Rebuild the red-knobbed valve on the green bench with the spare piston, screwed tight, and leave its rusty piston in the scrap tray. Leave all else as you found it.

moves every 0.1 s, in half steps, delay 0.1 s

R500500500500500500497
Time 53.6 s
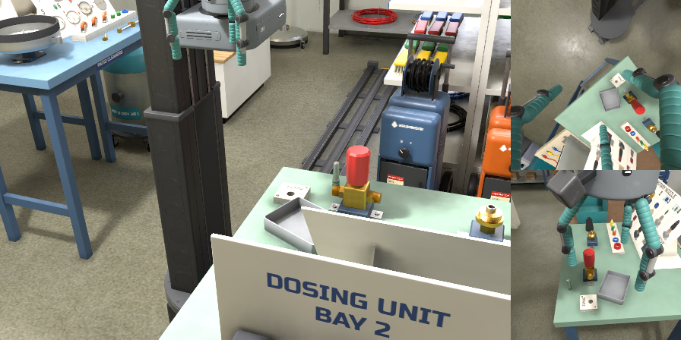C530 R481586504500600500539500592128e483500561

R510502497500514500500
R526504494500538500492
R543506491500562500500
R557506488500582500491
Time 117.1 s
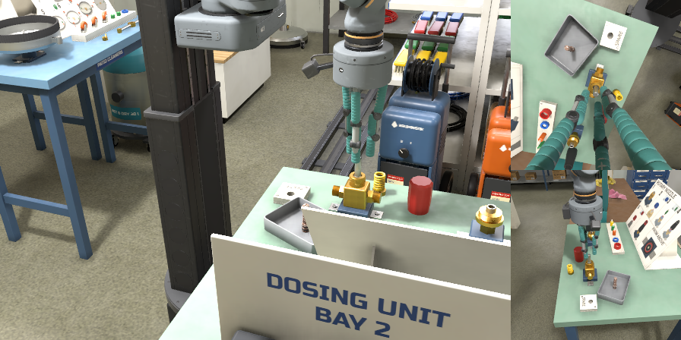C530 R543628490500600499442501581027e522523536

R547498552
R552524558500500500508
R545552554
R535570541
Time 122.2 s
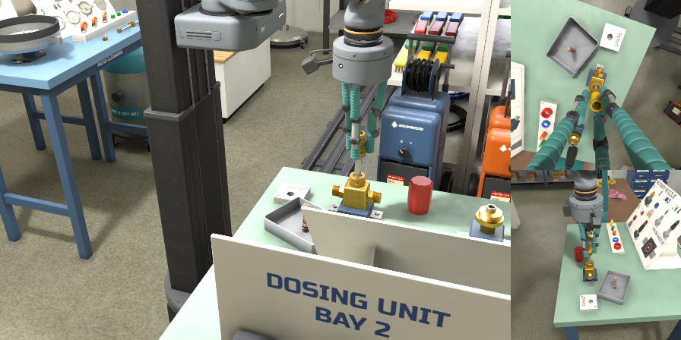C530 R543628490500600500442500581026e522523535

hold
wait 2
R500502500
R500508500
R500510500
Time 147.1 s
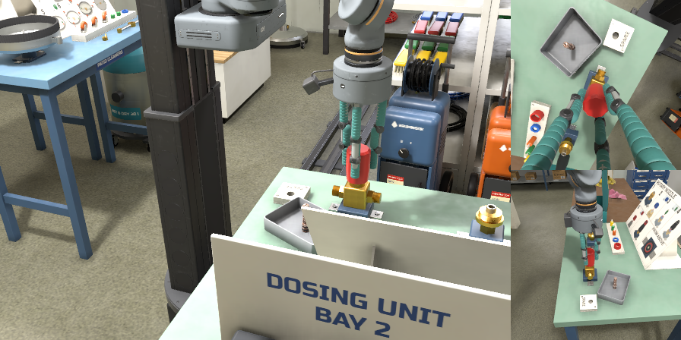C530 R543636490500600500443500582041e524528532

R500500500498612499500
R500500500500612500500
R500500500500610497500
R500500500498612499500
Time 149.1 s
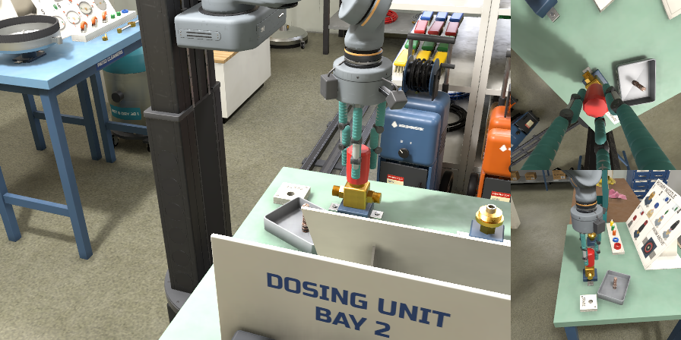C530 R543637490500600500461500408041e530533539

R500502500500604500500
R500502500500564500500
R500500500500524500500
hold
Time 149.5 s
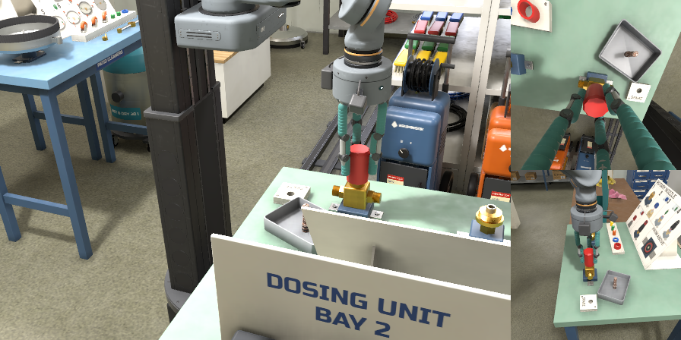C530 R543637490500600500411500455041e531535540

hold
R500500500500498500511
hold
hold
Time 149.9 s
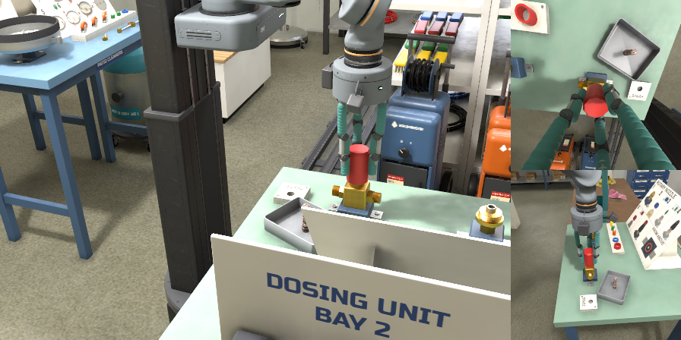C530 R543637490500600500411500455041e531535540

hold
R500500500500494500500
R500500500498454499500
R500500500498412499500
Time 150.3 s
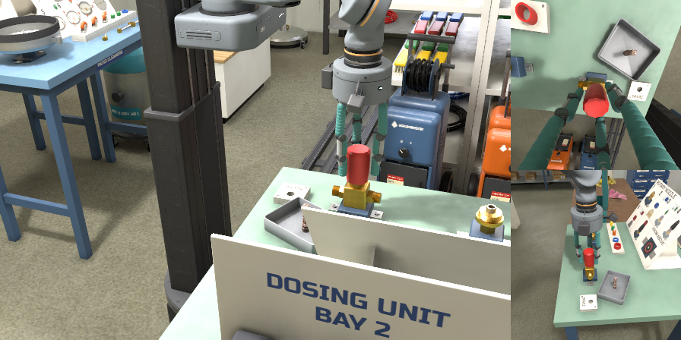C530 R543637490500600500411500454052e531535540

R498500499500392500500
R500500497500390500500
R501500498500390500500
R502500501500390500500
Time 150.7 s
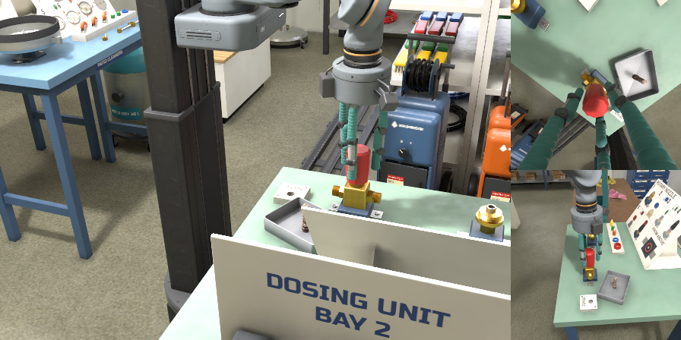C530 R543637489500600500465500406052e530533539

R500500500500388500500
R498500499500388500500
R498500499500390500500
R500500500500390500500
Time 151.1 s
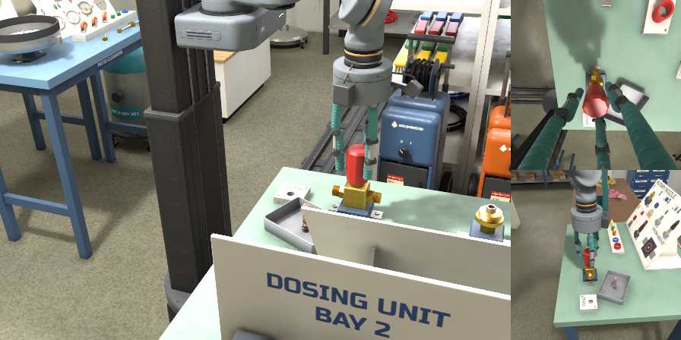C530 R543637489500600500546500411052e529532537

R502500501500388500500
R499500502500388500500
R500500500500390500500
R500500500500390500500
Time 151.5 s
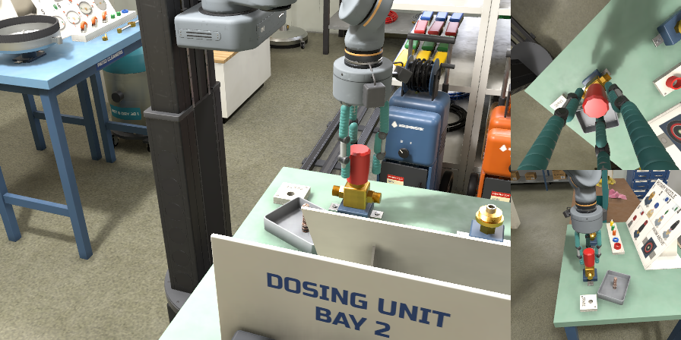C530 R543637490500600500597500474052e528530536

R500500500500390500500
R500500500500390500500
R500500500500388500500
R500500500502388501500
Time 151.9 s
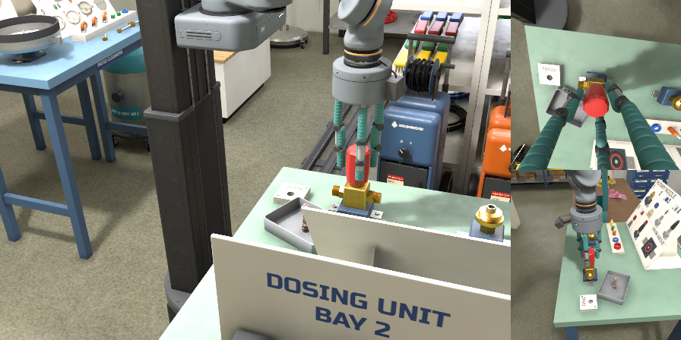C530 R543637490500600499585500553052e527529535

R500500500502390501500
R500500500500390500500
R500500500500388500500
R500500500500388500500
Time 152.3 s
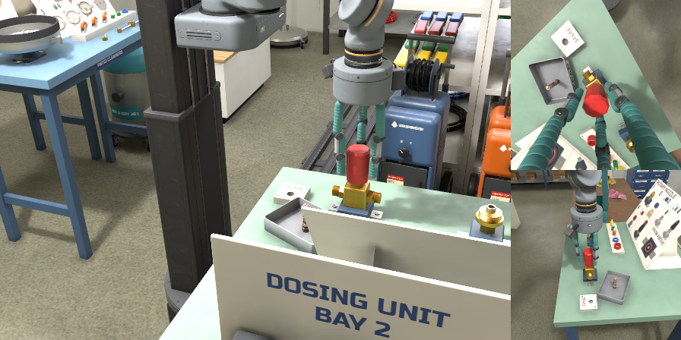C530 R543637490500600500518500598052e525528533

R500500500500390500500
R500500500500398500500
R500500500500434500500
hold
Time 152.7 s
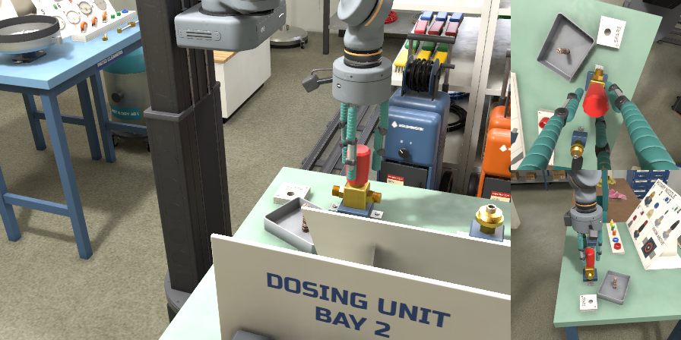C530 R543637490500600500441500581052e524528532

hold
R500500500500502500460
R500500500500500500460
R500500500500500500460
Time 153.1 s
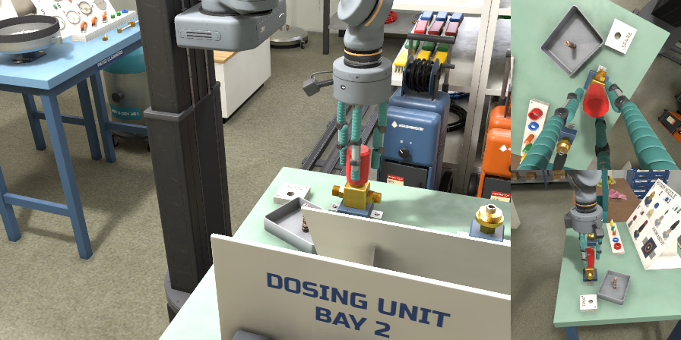C530 R543637490500600500433500574051e523528532

R500500500500500500460
R500500500500500500490
R500500500500500500490
R500500500500500500490
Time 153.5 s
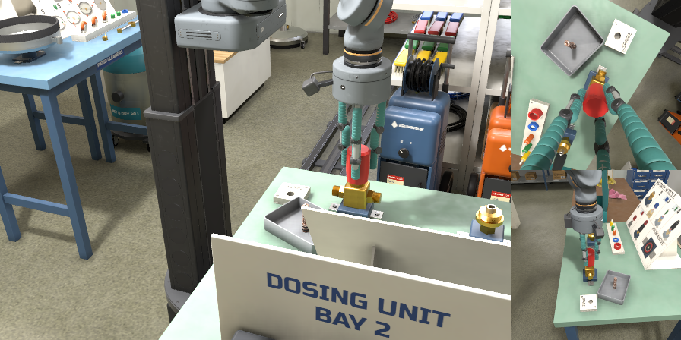C530 R543637490500600500433500574042e523528532

hold
hold
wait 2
R500500500500546500500
R500500500500592500500
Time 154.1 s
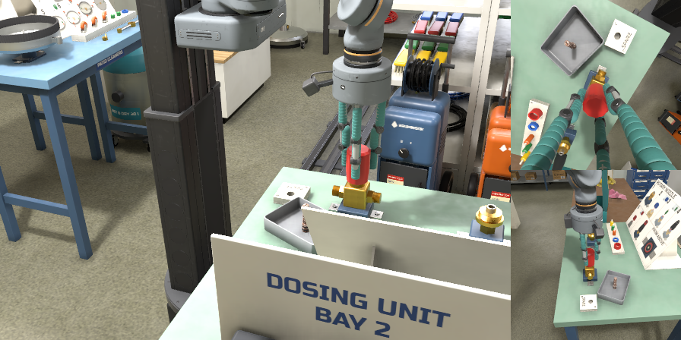C530 R543637490500600500436500576041e523528532

R500500500500610500500
R500500500500612500500
R500500500501612498500
R500500500501612498500
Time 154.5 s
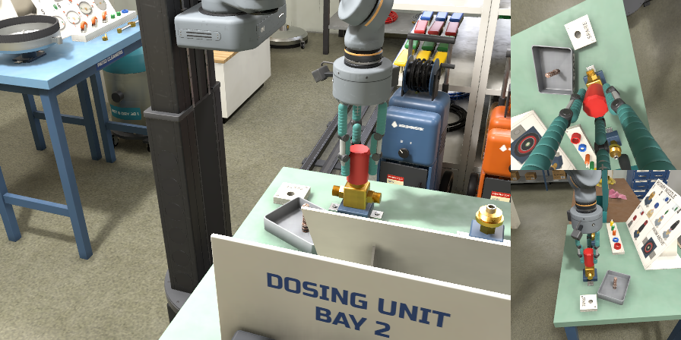C530 R543637490500600500512500599041e525528533

R500500500501612498500
R500500500501610498500
R500500500501610498500
R500500500500612500500
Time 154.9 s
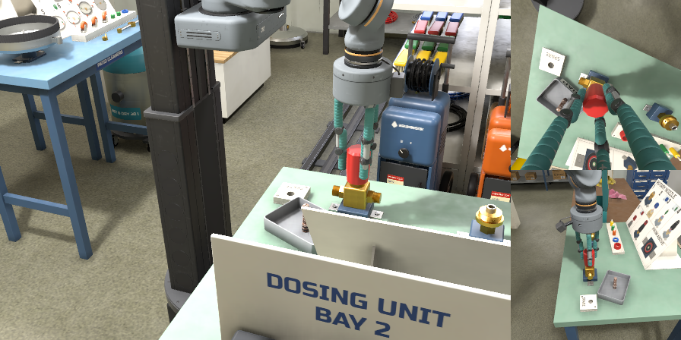C530 R543637490499600500581500559041e527529534

R500500500500612500500
R500500500498610499500
R500500500498610499500
R500500500498612499500
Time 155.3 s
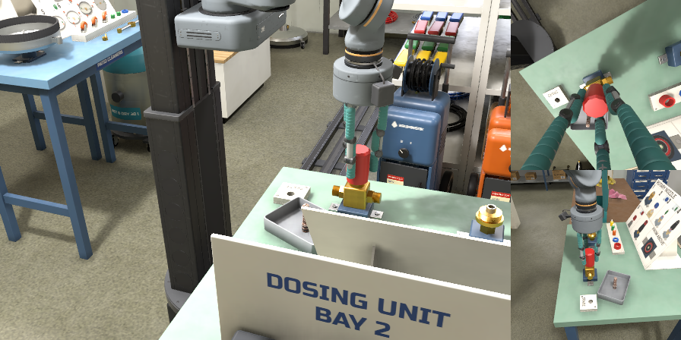C530 R543637490499600500598501480041e528530535

R498500499498612499500
R498500499498610499500
R498500499498610499500
R500500500498612499500
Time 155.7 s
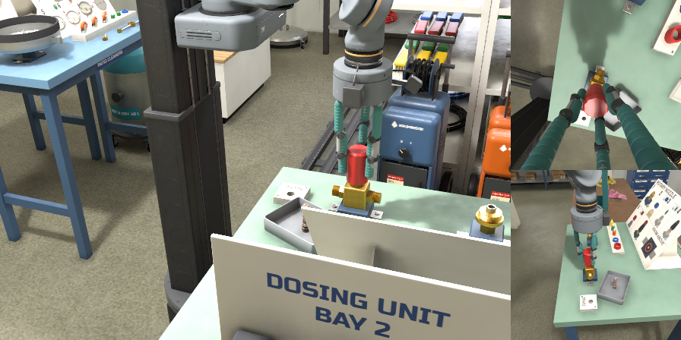C530 R543637490500600500551501414041e529531537

R500500500498612499500
R500500500498612499500
R498500499498612499500
R498500499498610499500
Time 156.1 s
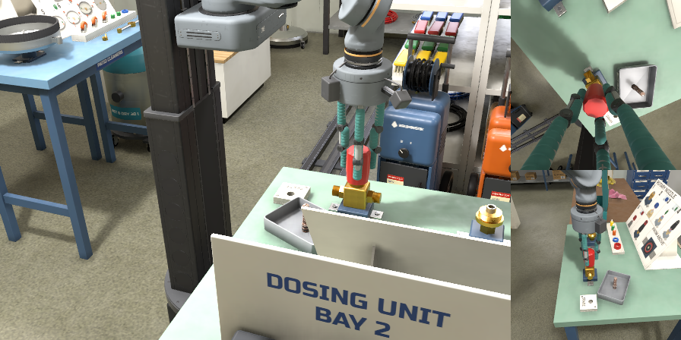C530 R543637490500600500470500404041e530533538

R500500500500610500500
R500500500500604500500
R500500500498566499500
R500500500500524500500
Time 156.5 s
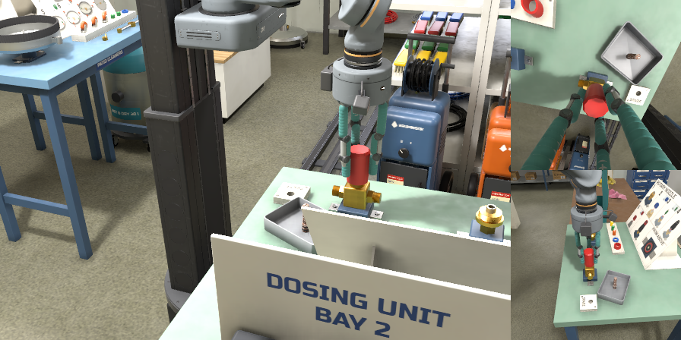C530 R543637490500600500413500452041e531535540

hold
hold
R500500500500500500510
hold
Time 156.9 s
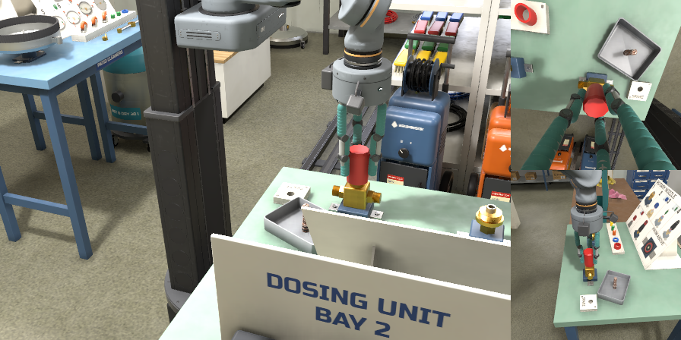C530 R543637490500600500410500456043e531535540

hold
R500500500
R500500500500494500500
R500500500500464500500
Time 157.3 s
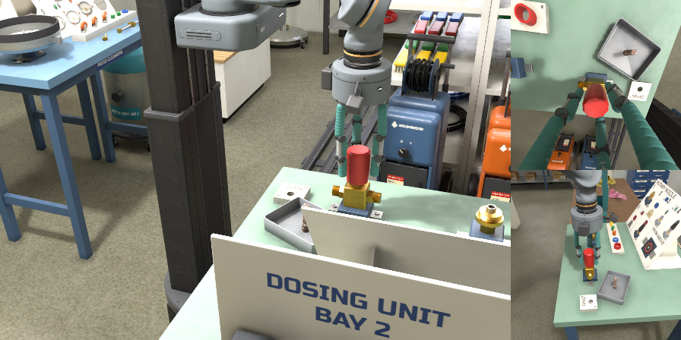C530 R543637490500600500411500455052e531535540

R500500500500428500500
R500500500500406500500
R500500500500394500500
R500500500500390500500
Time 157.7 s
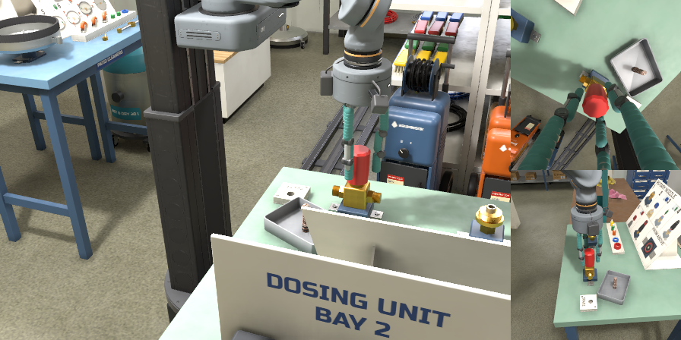C530 R543637490500600500447500415052e531534539

R501500498498390499500
R500500500500390500500
R500500500500388500500
R500500500500388500500
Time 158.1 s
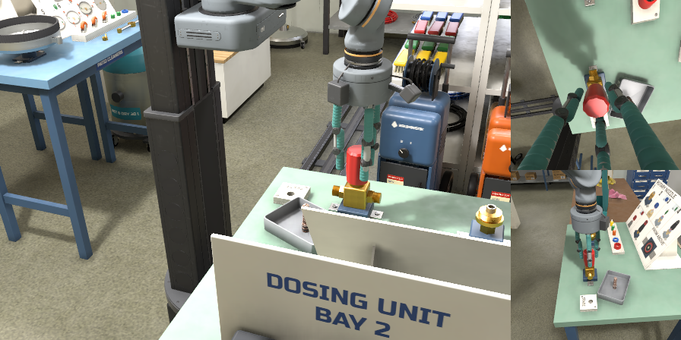C530 R543637490500600500527500404052e530532538

R498500499500388500500
R498500499500388500500
R500500500500390500500
R502500501500390500500
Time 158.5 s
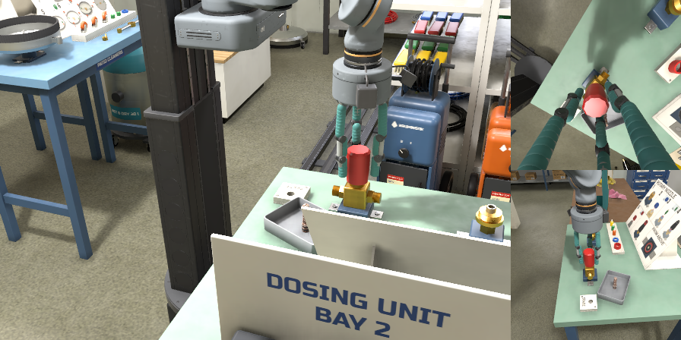C530 R543637490500600500590500456052e529531536

R500500500500390500500
R500500500500390500500
R500500500502388501500
R500500500502388501500
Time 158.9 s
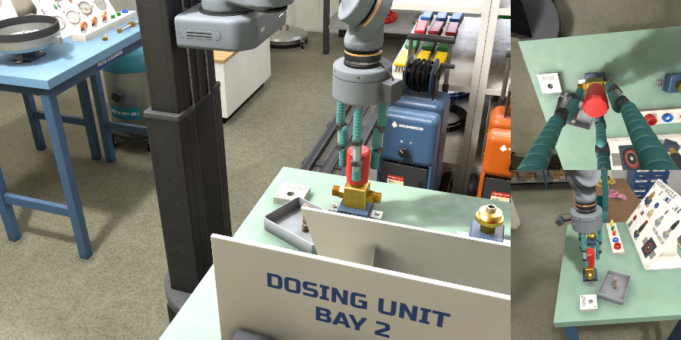C530 R543637490500600499593500536052e527529535

R500500500500390500500
R500500500500390500500
R500498500500388500500
R500500500500388500500
